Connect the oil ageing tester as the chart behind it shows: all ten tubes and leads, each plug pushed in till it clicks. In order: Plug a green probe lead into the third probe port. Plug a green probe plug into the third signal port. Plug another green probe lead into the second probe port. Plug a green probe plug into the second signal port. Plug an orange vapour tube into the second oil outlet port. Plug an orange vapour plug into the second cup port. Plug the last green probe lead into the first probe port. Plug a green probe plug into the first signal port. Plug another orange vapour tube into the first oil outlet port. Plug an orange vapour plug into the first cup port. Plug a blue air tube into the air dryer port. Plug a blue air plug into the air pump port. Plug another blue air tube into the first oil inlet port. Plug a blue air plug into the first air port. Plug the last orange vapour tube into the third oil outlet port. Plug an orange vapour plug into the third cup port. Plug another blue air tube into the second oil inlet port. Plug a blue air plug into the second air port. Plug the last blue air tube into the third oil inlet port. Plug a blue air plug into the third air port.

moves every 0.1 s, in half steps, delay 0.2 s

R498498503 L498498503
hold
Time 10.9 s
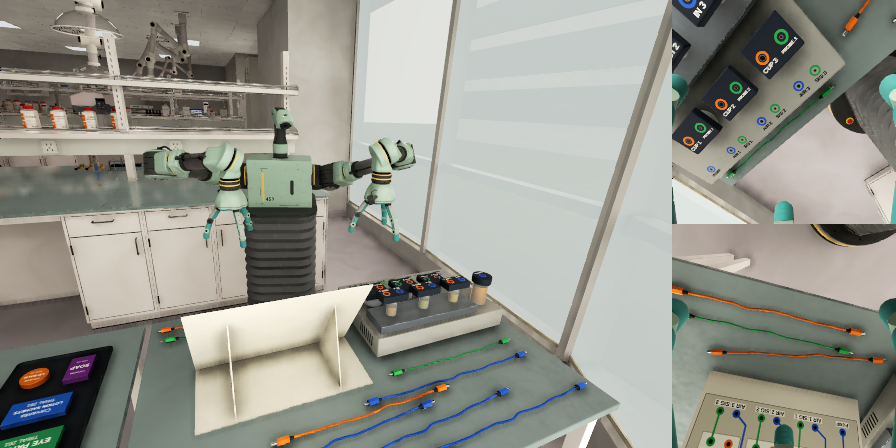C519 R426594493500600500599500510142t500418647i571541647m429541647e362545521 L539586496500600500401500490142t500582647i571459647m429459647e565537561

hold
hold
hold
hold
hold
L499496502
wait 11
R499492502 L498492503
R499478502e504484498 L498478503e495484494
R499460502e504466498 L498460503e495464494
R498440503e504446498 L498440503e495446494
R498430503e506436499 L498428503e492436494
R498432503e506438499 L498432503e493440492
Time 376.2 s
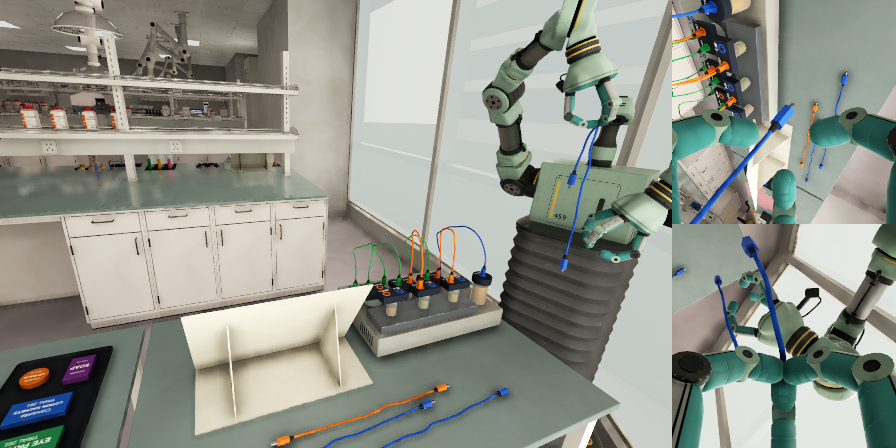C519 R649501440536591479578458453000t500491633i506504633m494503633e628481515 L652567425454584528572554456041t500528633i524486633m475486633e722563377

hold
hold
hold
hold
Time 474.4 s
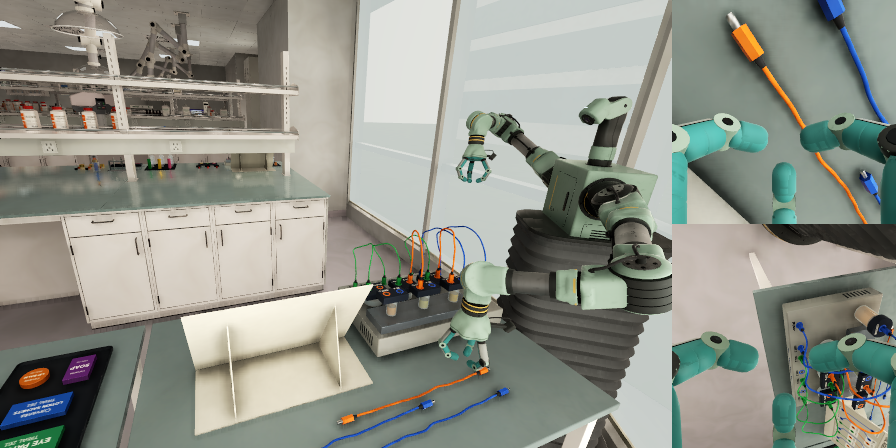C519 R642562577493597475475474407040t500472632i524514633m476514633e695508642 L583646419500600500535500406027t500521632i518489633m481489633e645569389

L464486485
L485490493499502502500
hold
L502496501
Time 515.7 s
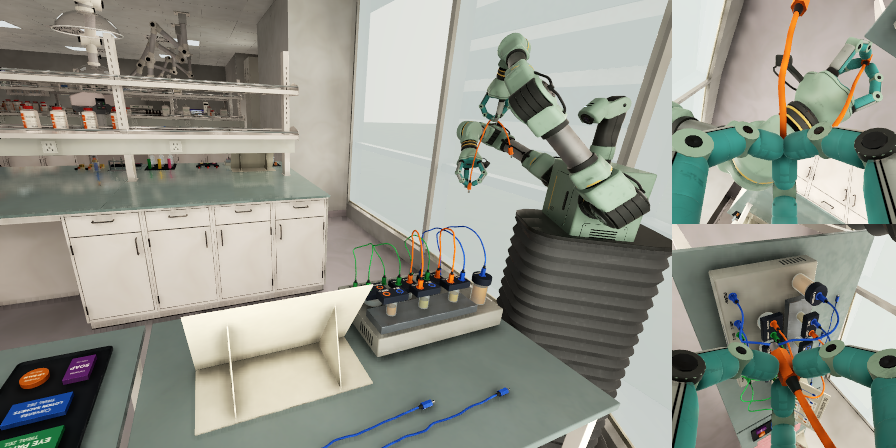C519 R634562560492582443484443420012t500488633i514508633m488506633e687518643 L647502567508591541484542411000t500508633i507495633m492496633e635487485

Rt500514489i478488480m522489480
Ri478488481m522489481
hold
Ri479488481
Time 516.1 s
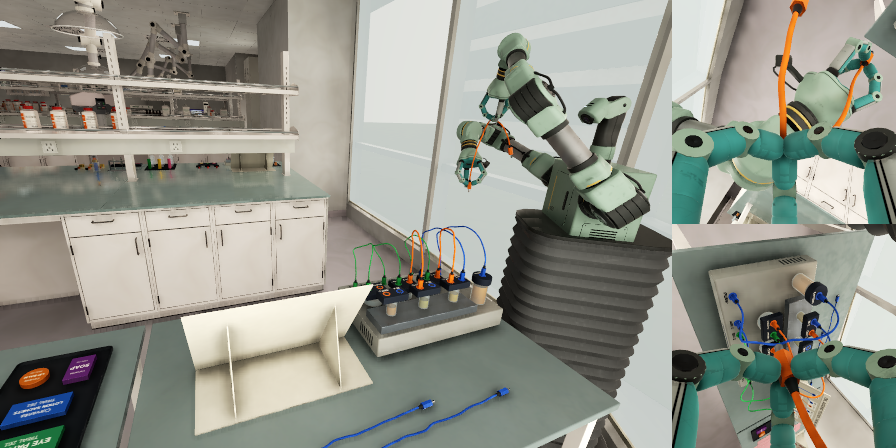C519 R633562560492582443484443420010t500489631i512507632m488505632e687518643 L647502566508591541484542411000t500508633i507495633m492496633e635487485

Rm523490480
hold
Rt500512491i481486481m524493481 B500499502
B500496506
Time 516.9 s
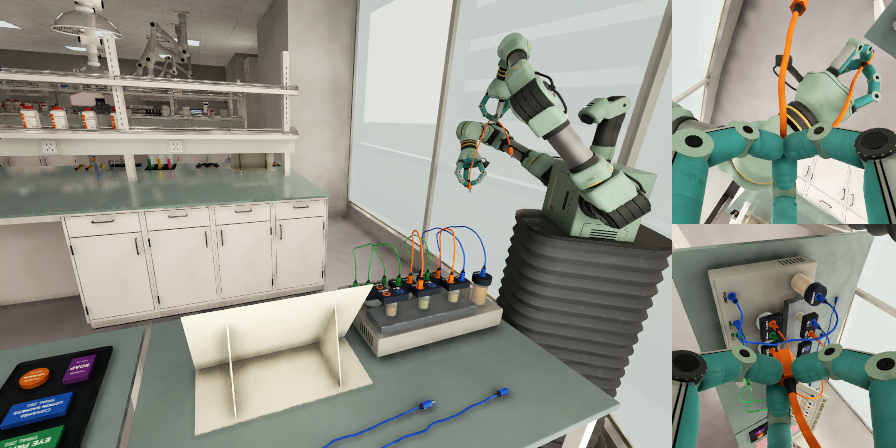C519 R633562559493582443486443419008t500490631i511509632m488502632e684518645 L647501566507591541486542410000t500508633i507495633m492496633e637487485

B499475534
Rm525495480 B499471539
B499467545
B499463549
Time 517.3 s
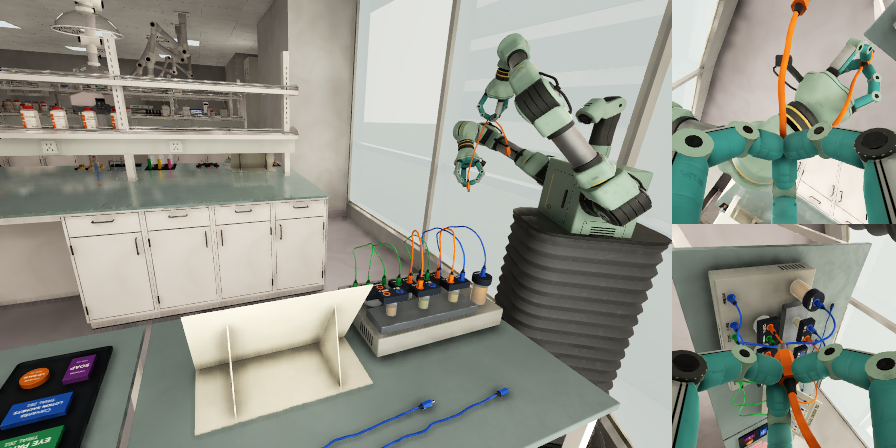C519 R632562561499582443494443418008t500490631i511509632m488503632e675518651 L645501569503591542494542409001t500508633i507495633m492496633e642487487

B500460554
Rt500511492i481484480m526496480 B500456558
B500453563
B499450567
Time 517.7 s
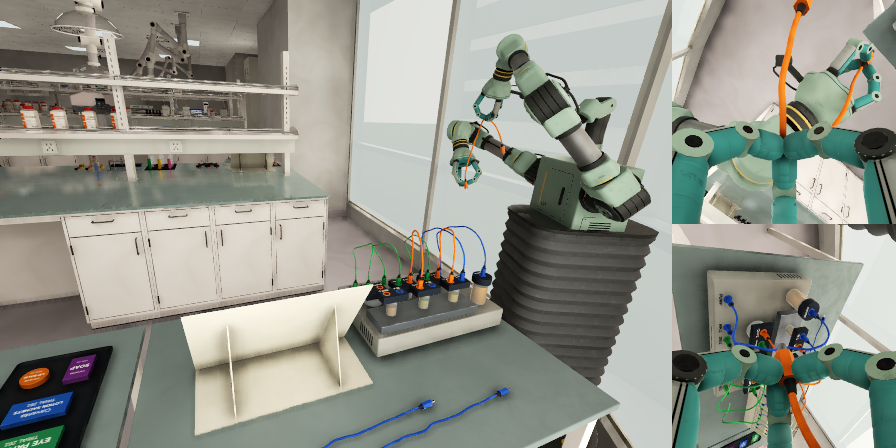C519 R630562562506582443504443418008t500490631i511509632m488503632e659518658 L642501572498591542506542409001t500508633i507496633m492496633e651487491

B499447571
Rm526497480 B500444574
B500442578
Ri481483479m526498479 B501440581
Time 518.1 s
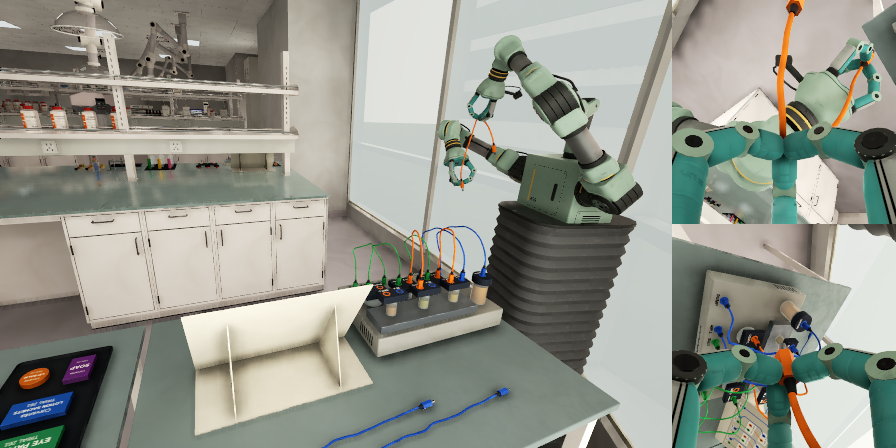C519 R627562565518582446522443421008t500490631i511508632m488503632e637518664 L636501577489591540525542413001t500508633i507496633m492496633e661487499

B500438584
B501436586
B501434588
B501433590
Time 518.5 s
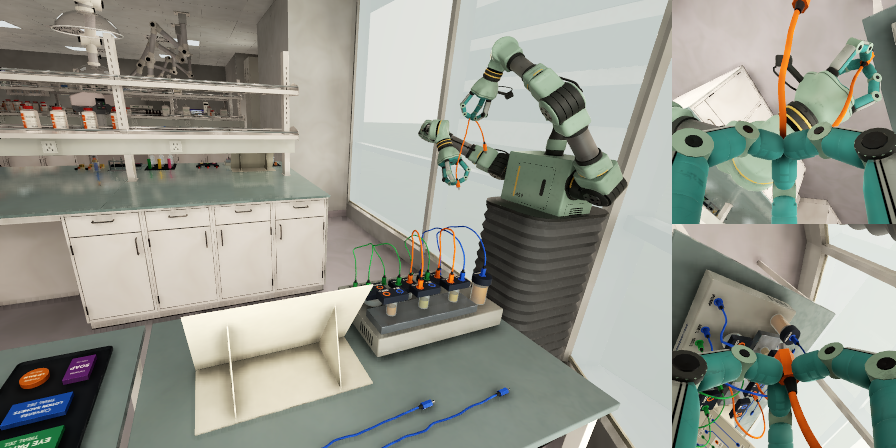C519 R623562566529582450537443427008t500490631i512508632m489503632e609518664 L630502580481591537542542420000t500508633i507496633m492496633e671488509

B501432591
Ri481483479m526499479 B501431592
B501430593
B501430594
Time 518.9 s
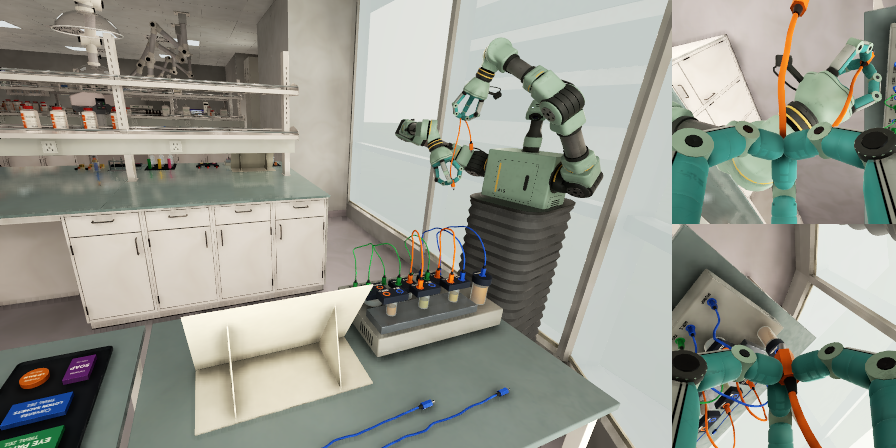C519 R617562566542582460556443440008t500490631i512508632m489503632e580518658 L620501582471591530563542435000t500508633i507496633m492496633e679487524

B501430594
B501430594
B501430593
Rt500510493m524497481 Lm522513478 B502431592
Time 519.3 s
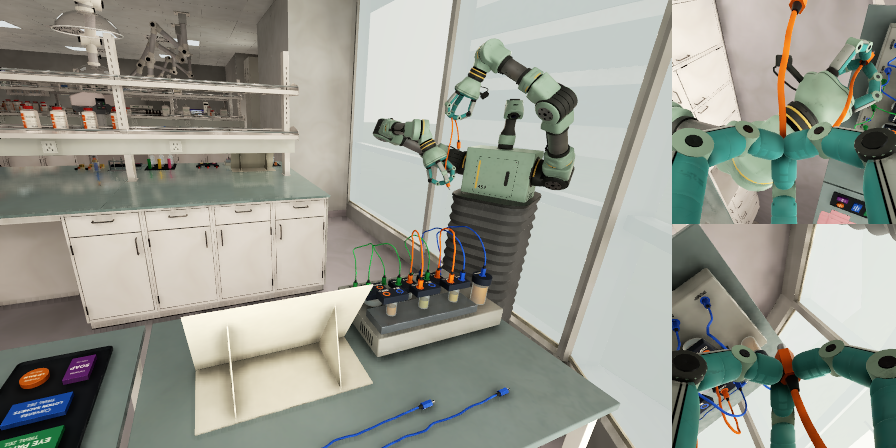C519 R613562566550582471568443455008t500490631i514508633m490505632e553518644 L612501581465591523576542451000t500508633i507496633m493496633e683488540

B502432591
B501434590
B500435588
B501436585
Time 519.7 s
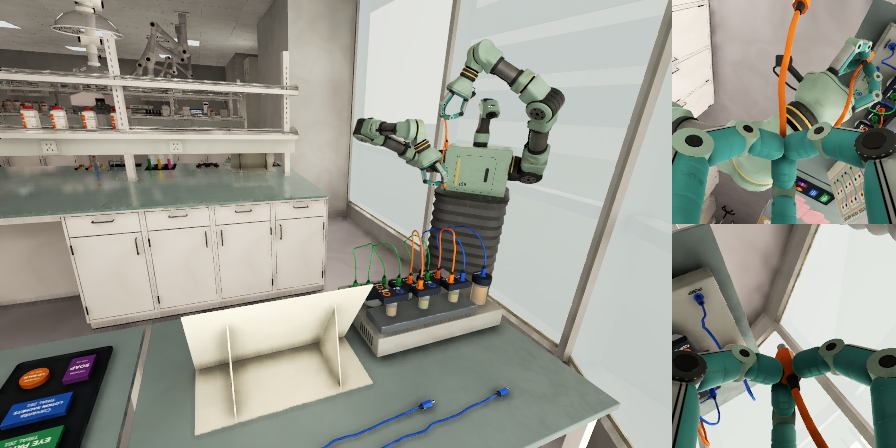C519 R608562563556582486578443476009t500490631i515507633m491506632e530518624 L602502577460591512587542475000t500508633i507496633m493496633e683488557

Ri477485477 Lt500483485 B501438583
B500440580
B500443577
B500445573
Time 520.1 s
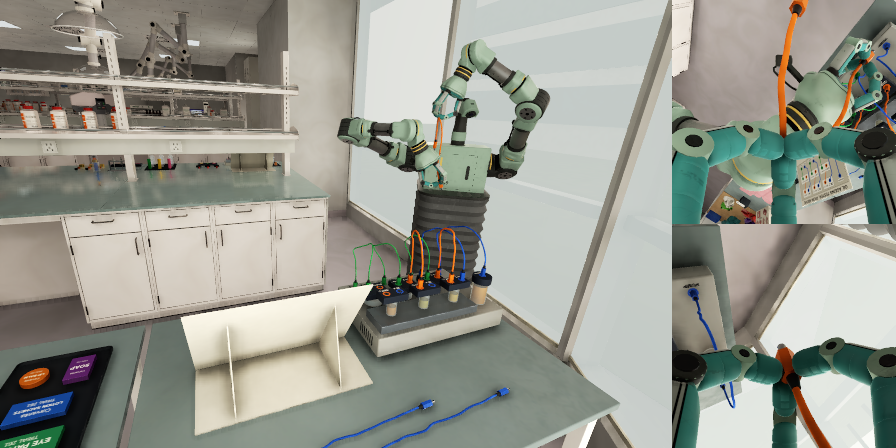C519 R605562560557582498582443493009t500490631i515507633m491506632e515518601 L597501573458591503591542493000t500508633i507496633m493496633e679487571

B500448569
B499451566
B500454562
B500458557
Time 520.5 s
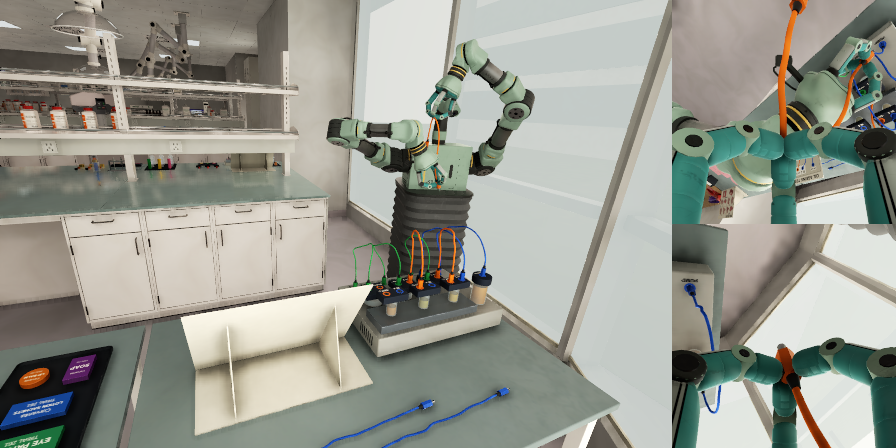C519 R602562557556582511581443511009t500490631i515507633m491506632e506518580 L591502568459591494590542513000t500508633i507496633m493496633e673487582

B499461552
Rt500510494i477485476m523497482 B499465548
B499468543
B499472538
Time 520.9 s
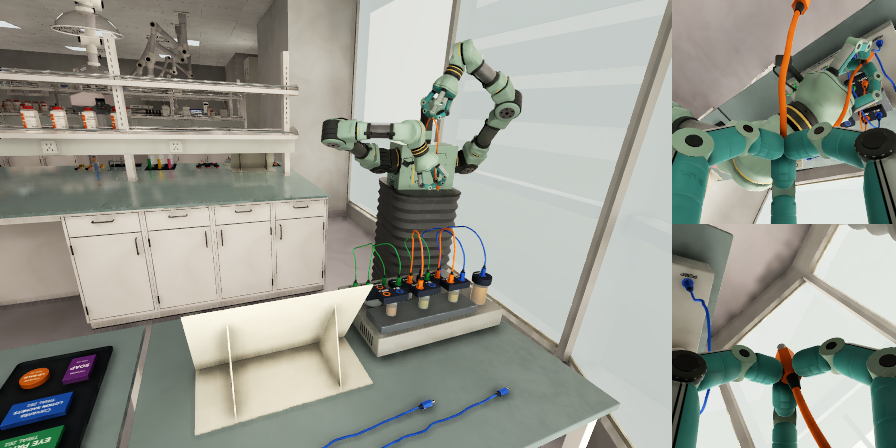C519 R601562554554582519579443522009t500490631i515507633m491506632e503518562 L589502563460591489587542525000t500508633i507496633m493496633e667487590

B499476532
B499480527
Rt500509494i476486475 B499484521
B499488516
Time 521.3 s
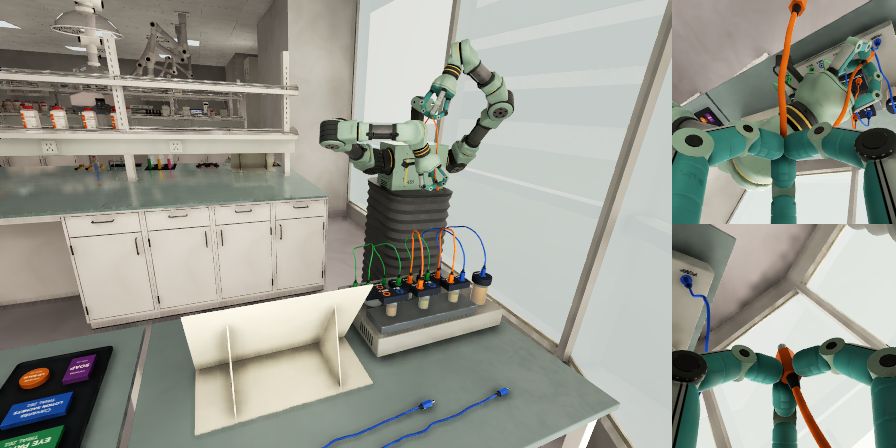C519 R601562553552582524576443530009t500490631i515507633m491506632e502518551 L587501561461591485584542534000t500508633i507496633m493496633e663487595

B500492510
hold
B500493501
B499483500
